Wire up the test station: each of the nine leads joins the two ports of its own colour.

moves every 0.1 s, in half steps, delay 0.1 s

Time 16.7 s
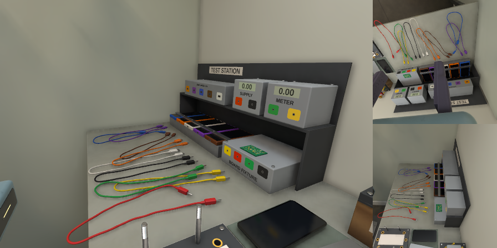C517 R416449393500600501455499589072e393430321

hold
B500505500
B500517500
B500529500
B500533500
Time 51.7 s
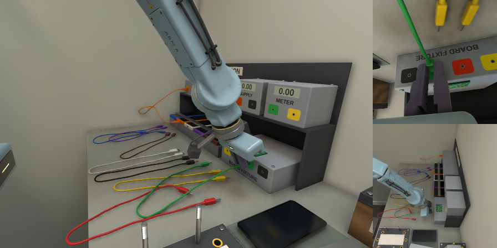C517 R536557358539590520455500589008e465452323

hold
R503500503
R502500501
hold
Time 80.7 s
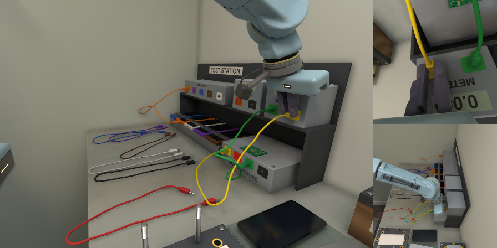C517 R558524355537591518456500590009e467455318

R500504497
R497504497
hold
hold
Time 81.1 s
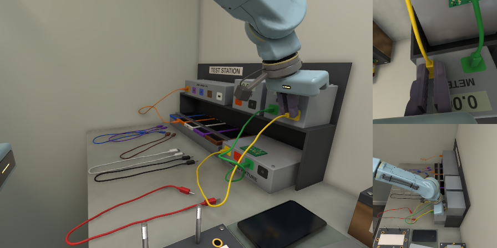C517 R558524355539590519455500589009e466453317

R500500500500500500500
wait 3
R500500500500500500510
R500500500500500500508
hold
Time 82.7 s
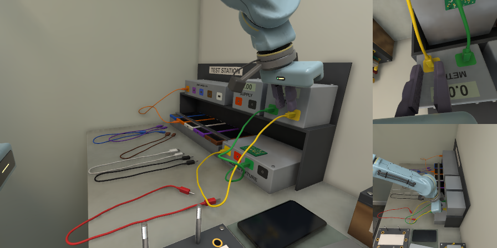C517 R554520355538591519455500589017e462447316

R407540535496500507500
R410546534496500507500
R405548536495500509500
R404546538495500509500
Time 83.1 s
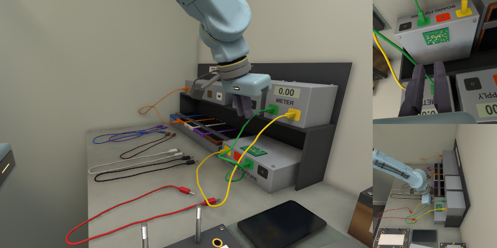C517 R533528362533593517455500589014e454439321

R408546536496500507500
R408546536496500507497
R408546536495500509500
R416558532496500507500
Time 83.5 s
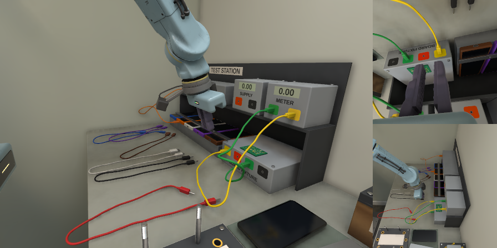C517 R513538370528595514455500589011e448435330

R432570527496500505500
R456582516
R482584509499500502500
R500570503
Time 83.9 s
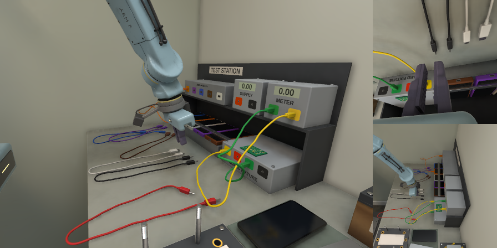C517 R498552376524596512455500589011e447438342

R506544502
R504522501500500500500
R503510500
R502504501
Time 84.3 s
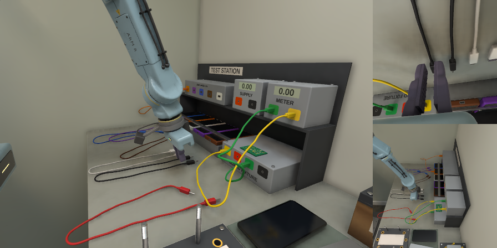C517 R498563377523597511455500590011e451445347

hold
hold
hold
R494500501500500500506
R490502502
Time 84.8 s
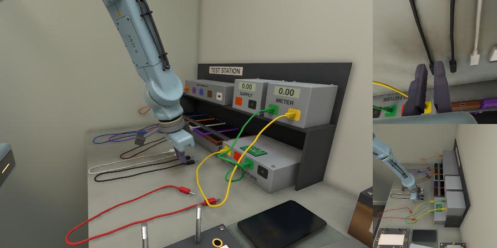C517 R498564377523597511456500590011e452445347

R493508502
R500516500
R503518500
R504514501500500500483
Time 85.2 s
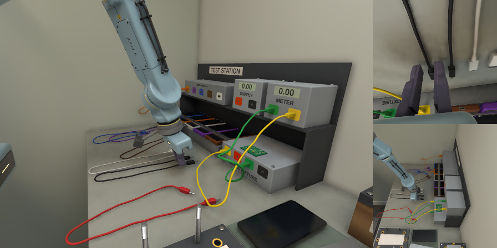C517 R498566377523597511456500590017e452446348

R505508497
R505502491
R504498493
hold
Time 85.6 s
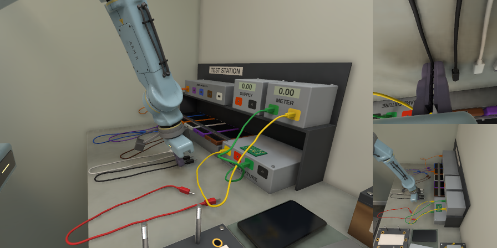C517 R498568376523597511455500590002e453448348

hold
hold
hold
R488500493
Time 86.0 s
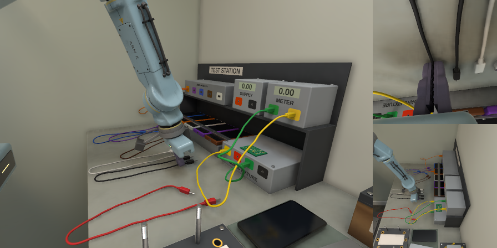C517 R499567376523597511455500590001e453448348

R473498486
R455498479
R448498475
R454498477500502500500
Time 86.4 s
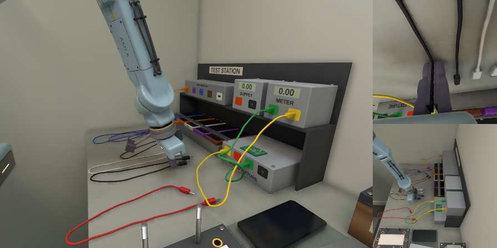C517 R492567373523597512456500590001e451445349

R467500483500502500513
R482500493
R493498502
R499484504501500498500
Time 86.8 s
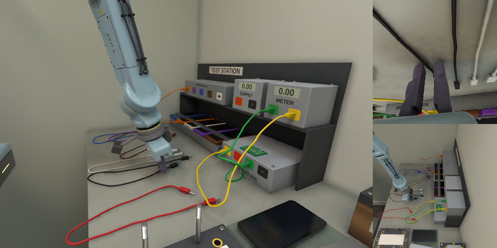C517 R486567370524596512456500590015e447442350

R503470505502500494500
R509468505507500485500
R514476509509500479500
R512484507508500484500
